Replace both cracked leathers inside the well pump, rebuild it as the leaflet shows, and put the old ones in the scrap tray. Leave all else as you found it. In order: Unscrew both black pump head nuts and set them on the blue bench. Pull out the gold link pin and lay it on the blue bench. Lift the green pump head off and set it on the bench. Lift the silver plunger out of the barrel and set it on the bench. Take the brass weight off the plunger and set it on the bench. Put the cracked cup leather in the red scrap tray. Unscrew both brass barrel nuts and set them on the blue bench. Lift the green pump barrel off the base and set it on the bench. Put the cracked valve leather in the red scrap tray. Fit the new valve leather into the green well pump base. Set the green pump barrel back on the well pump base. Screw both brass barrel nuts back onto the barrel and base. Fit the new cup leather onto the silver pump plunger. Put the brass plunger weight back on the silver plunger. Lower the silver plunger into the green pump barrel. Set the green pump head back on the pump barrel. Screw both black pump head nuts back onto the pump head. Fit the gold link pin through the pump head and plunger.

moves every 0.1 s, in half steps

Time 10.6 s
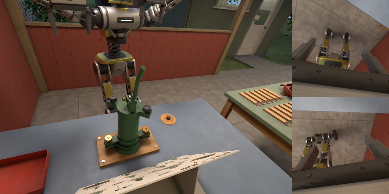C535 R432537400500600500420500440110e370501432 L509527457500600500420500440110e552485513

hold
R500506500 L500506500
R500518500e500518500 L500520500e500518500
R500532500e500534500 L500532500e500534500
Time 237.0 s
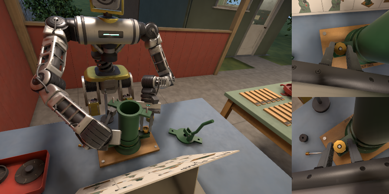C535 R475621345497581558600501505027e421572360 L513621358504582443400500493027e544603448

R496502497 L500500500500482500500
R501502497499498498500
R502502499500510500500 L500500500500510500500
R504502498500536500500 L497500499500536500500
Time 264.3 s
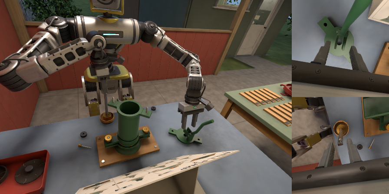C535 R463592388508600503538500407030e398562355 L564621369509597476407500463046e573572453

R502520499e489488497
hold
hold
R500498500500500500470
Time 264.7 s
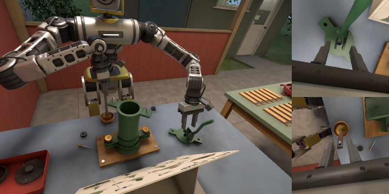C535 R463595387508600504538500407030e397561354 L564621369509597476407500463046e574572453

hold
hold
R500500500
hold
hold
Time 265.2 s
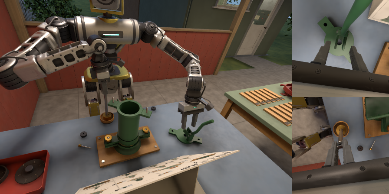C535 R463595388508600503538500407012e397561354 L564621369509597476407500463046e574572453

R500488500e500480496
R499470498e500456491
R500440496e499422485
R501412493e500412487
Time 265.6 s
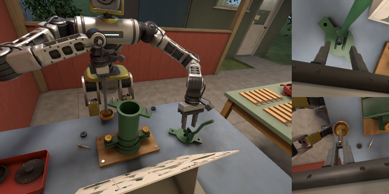C535 R463587387507600504538501407012e397552352 L564621369509597476407500463046e573572453

R500396487e498404492
R499392485e493408499
R501392479e489410505
R505392475e494418510
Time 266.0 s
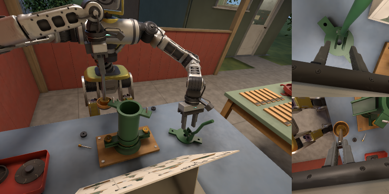C535 R463564383507600504538501407012e396533352 L564621369509597476407500463046e573572453

R511394469e494418514
R513398464e495416521
R516398461e494412528
R518400460e502420530
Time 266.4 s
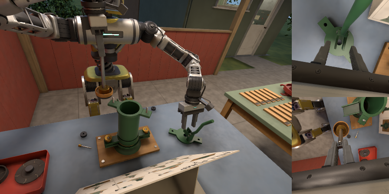C535 R466543375507600504538501408012e396515356 L564621369509597476407500463046e573572453

R525404456e510424533
R534412451e523428536
R550430443e543446527
R566454440e562460525
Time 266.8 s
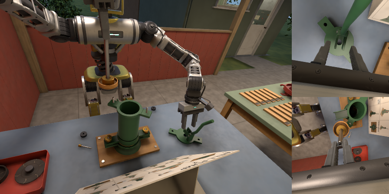C535 R474527365507600504538501408012e402501363 L564621369509597476407500463046e573572453

R580486437e575480516
R583512442e580502507
R577536452499502498500e572518499
R561546462e558526495
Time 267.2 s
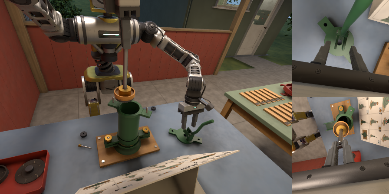C535 R491531353508600503538500407012e418500365 L565621369509597476407500463046e573572453

R538542478e533522494
R516532492e511516495
R502516499e500508496
Re499502498
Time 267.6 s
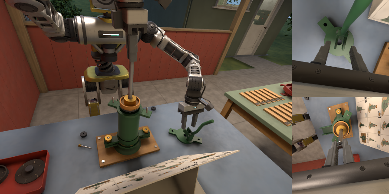C535 R494537351508600503537500407012e422503364 L564621369509597476407500463046e573572453

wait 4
R499494503
hold
hold
hold
R501504502500498500500
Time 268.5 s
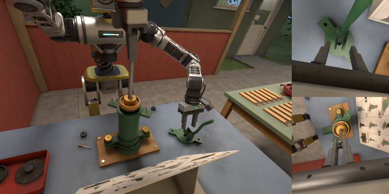C535 R494537351508600503537500407012e422503364 L565621369509597476407500463046e573572453

R501512502500496500500
R500518500
R498520501
R498522501
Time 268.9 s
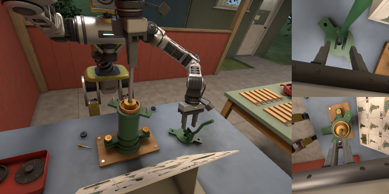C535 R494542351508600503539500408012e421505362 L564621369509597476407500463046e573572453

R498522501
R498518501
R499512503
R501504502
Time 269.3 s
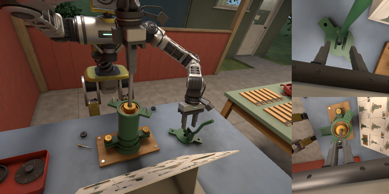C535 R494546351508600504539500408012e420508361 L565621369509597476407500463046e573572453

R500498500
hold
hold
R498508501
R501524502e495506496
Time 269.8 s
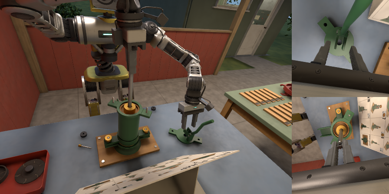C535 R494547351508600503539500408012e420508360 L565621369509597476407500463046e573572453

R500548500e494516492
R498564501e492522488
R498576501
R498576501
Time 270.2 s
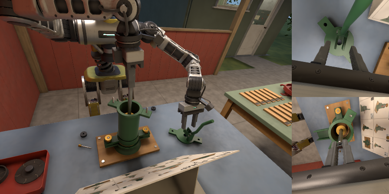C535 R494561351509600503539500408012e418513358 L564621369509597476407500463046e574572453

R498566501
R500550500
R501530502
R499516503
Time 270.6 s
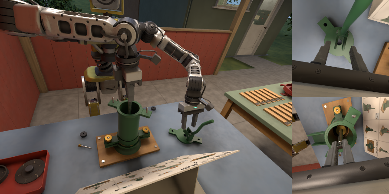C535 R494574351508600503539500408012e418519355 L565621369509597476407500463046e574572453

R498504501
hold
hold
L501510497
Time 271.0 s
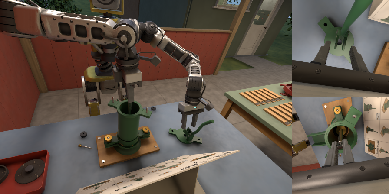C535 R494574351508600504539500408012e418520355 L565621369509597476407500463046e574572453

L502520495
L503532492
L503538489500498500500
L503536489
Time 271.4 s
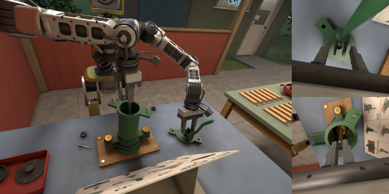C535 R494574351508600504539500408012e418520355 L565628367509597476407500462046e572574452

L503526492
L503514496
hold
hold
